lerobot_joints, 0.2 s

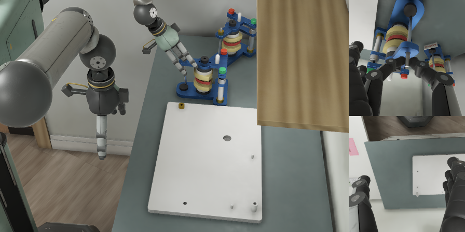R joints 131 37 -105 139 -72 30 103, 351 -133 379, 0 0 -100, 0 100 0, 126, tips 0 -75 145, 23 74 147, 0 74 147, -23 74 147. L joints 96 85 -119 122 -46 -38 45, 491 450 174, 52 18 -84, -35 94 -1, 3, tips 0 12 145, 23 -77 145, 0 -9 147, -23 -80 144. Torso joints 896. Base. Camera 585 -939 1223, -6 72 -70, 100 9 0
{"right_j1.pos": 131.2, "right_j2.pos": 36.6, "right_j3.pos": -104.5, "right_j4.pos": 138.6, "right_j5.pos": -72.0, "right_j6.pos": 29.6, "right_j7.pos": 102.5, "right_grip.pos": 100, "right_thumb_x.pos": 0.0, "right_thumb_y.pos": -75.3, "right_thumb_z.pos": 145.1, "right_index_x.pos": 23.0, "right_index_y.pos": 73.6, "right_index_z.pos": 146.7, "right_middle_x.pos": 0.0, "right_middle_y.pos": 73.6, "right_middle_z.pos": 146.7, "right_ring_x.pos": -23.0, "right_ring_y.pos": 73.6, "right_ring_z.pos": 146.7, "left_j1.pos": 95.8, "left_j2.pos": 85.0, "left_j3.pos": -119.1, "left_j4.pos": 122.5, "left_j5.pos": -45.9, "left_j6.pos": -37.7, "left_j7.pos": 45.2, "left_grip.pos": 3, "left_thumb_x.pos": 0.0, "left_thumb_y.pos": 12.3, "left_thumb_z.pos": 144.6, "left_index_x.pos": 23.0, "left_index_y.pos": -77.4, "left_index_z.pos": 144.9, "left_middle_x.pos": 0.0, "left_middle_y.pos": -8.6, "left_middle_z.pos": 147.0, "left_ring_x.pos": -23.0, "left_ring_y.pos": -80.4, "left_ring_z.pos": 144.4, "t1.pos": 895.7, "forward.pos": 0.0, "left.pos": 0.0, "turn_left.pos": 0.0}

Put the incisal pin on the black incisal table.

{"right_j1.pos": 131.2, "right_j2.pos": 36.6, "right_j3.pos": -104.5, "right_j4.pos": 138.6, "right_j5.pos": -72.0, "right_j6.pos": 29.6, "right_j7.pos": 102.5, "right_grip.pos": 100, "right_thumb_x.pos": 0.0, "right_thumb_y.pos": -75.3, "right_thumb_z.pos": 145.1, "right_index_x.pos": 23.0, "right_index_y.pos": 73.6, "right_index_z.pos": 146.8, "right_middle_x.pos": 0.0, "right_middle_y.pos": 73.6, "right_middle_z.pos": 146.8, "right_ring_x.pos": -23.0, "right_ring_y.pos": 73.6, "right_ring_z.pos": 146.8, "left_j1.pos": 96.1, "left_j2.pos": 85.1, "left_j3.pos": -118.8, "left_j4.pos": 122.7, "left_j5.pos": -46.7, "left_j6.pos": -37.5, "left_j7.pos": 45.5, "left_grip.pos": 0, "left_thumb_x.pos": 0.0, "left_thumb_y.pos": 6.2, "left_thumb_z.pos": 142.4, "left_index_x.pos": 23.0, "left_index_y.pos": -77.4, "left_index_z.pos": 144.8, "left_middle_x.pos": 0.0, "left_middle_y.pos": 0.9, "left_middle_z.pos": 142.8, "left_ring_x.pos": -23.0, "left_ring_y.pos": -80.0, "left_ring_z.pos": 144.6, "t1.pos": 895.8, "forward.pos": 0.0, "left.pos": 0.1, "turn_left.pos": 0.0}
